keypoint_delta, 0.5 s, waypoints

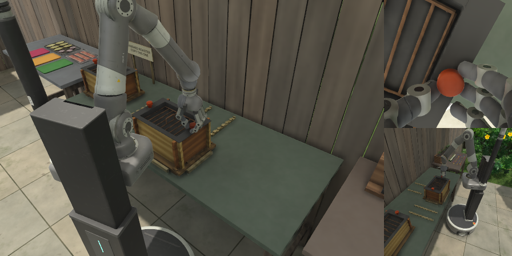R -35 779 1073, 1 100 1, 93 0 -36, 23, tips 0 -21 175, 30 21 178, 0 25 179, -30 15 176. Base. Camera 1016, -2 59 80, 100 4 0

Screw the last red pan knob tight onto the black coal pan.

R495500513535500511464500486t500510497i500496499m500489497r500500500 B500500500
